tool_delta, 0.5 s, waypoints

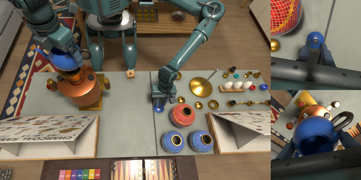R -222 389 312, 0 100 0, 88 0 -47, 100. L 151 706 266, 1 96 -26, -100 0 -2, 28. Base. Camera 770, 2 90 44, 100 -2 0

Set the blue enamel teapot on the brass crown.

R486497517499501500490 L500500500 B500500500
